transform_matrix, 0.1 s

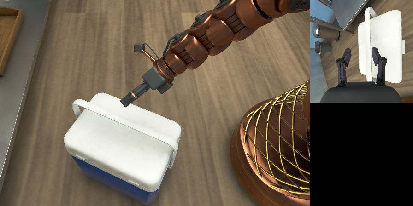R 739 -46 522, 69 15 -71, -40 -73 -55, 58. Camera 732 374 1112, -9 -56 -82, -100 8 5
matrix: 0.599 -0.403 0.692 0.739 -0.665 -0.731 0.150 -0.046 0.445 -0.550 -0.707 0.522; gripper: 0.058

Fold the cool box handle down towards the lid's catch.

matrix: 0.599 -0.403 0.692 0.739 -0.665 -0.731 0.150 -0.046 0.445 -0.550 -0.706 0.501
